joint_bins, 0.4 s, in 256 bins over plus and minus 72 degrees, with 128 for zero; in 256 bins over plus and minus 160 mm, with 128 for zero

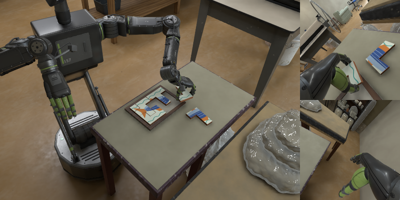R joints 112 47 -79 117 -99 94 -111, 448 -156 315, 0 0 -100, 100 0 0, 96, tips 15 -12 123, 21 106 124, 4 106 125, -13 107 122, -28 104 102. L joints 95 64 -111 104 57 -98 128, 448 441 62, -1 5 -100, -9 -99 -5, 72, tips 15 -1 124, 24 -88 125, 6 -89 125, -10 -42 56, -22 -42 51. Torso joints 335. Base. Camera 1149 -254 1006, -58 39 -71, 53 85 3

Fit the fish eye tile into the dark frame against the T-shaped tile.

128 128 128 128 128 128 128 255 128 128 128 128 128 128 128 128 128 128 128 128 128 128 128 124 114 130 126 145 113 164 154 129 128 128 128 128 128 128 128 128 128 128 128 128 128 128 128 128 128 128
